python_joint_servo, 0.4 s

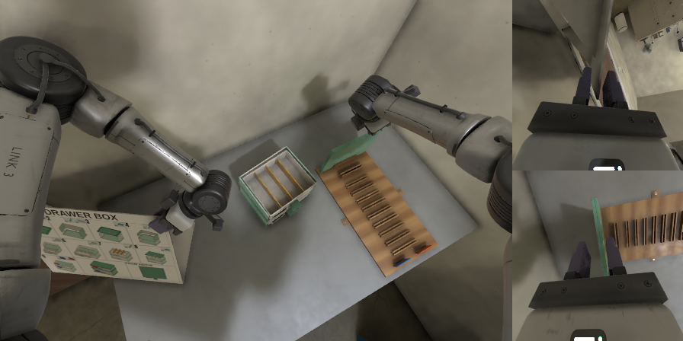R joints 92 13 -124 61 78 -65 -77, 703 -181 247, 33 -35 -88, -73 -69 0, 28. L joints 93 31 -135 126 102 -99 0, 262 273 248, -48 69 -54, -84 -19 50, 22. Torso joints 589. Base. Head 17 66. Camera 217 18 816, 39 12 -91, 30 -95 0
right.servo_j([1.607, 0.233, -2.172, 1.070, 1.363, -1.134, -1.339])
right.gripper.move(0.028)
left.servo_j([1.627, 0.542, -2.361, 2.196, 1.779, -1.721, 0.003])
left.gripper.move(0.022)
torso.move(0.589)
base.move(0.000, 0.000, 0.000)
head.move(0.302, 1.149)

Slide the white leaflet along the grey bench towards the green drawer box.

left.servo_j([1.613, 0.565, -2.386, 2.208, 1.739, -1.710, 0.004])
